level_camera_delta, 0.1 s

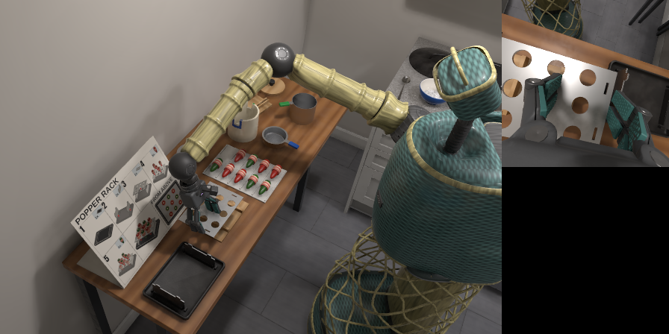R -65 1347 979, 32 93 -18, -49 0 -87, 85. Base. Camera 1464, 5 74 67, 100 -6 0

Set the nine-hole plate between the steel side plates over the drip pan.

R481497450500500500490 B500500500
